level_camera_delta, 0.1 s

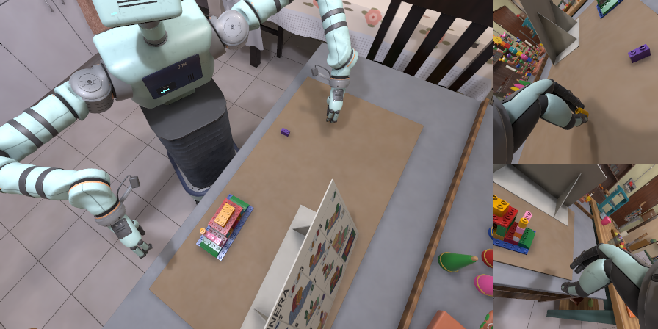R -310 668 114, 0 100 0, 49 0 -87, 29, tips 12 18 105, 18 59 105, 4 60 105. L 252 757 552, 0 100 0, 1 0 100, 9, tips 12 -26 105, 18 -47 106, 4 -47 106. Base. Camera 819, -5 90 44, 100 6 0

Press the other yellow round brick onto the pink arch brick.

R500500500500500500501t500500500i500500500m500500500 L488494486500500500491t501490498i500507497m500504498 B500500500
